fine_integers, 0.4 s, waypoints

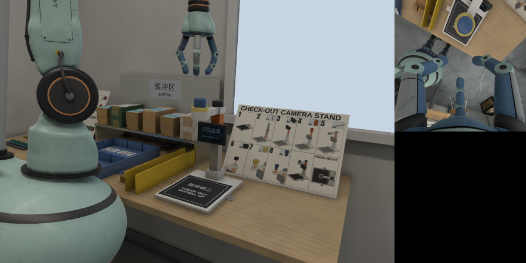R 273 -153 411, 0 1 -100, -1 -100 -1, 54, tips 0 -35 146, 30 17 146, -30 17 147. Base. Camera -420 -565 420, 84 49 -23, 51 -86 3
27315,-15311,41067,-31324,129,6,5386,0,-3502,14620,3038,1712,14616,-3036,1722,14681,0,0,0

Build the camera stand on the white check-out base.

done
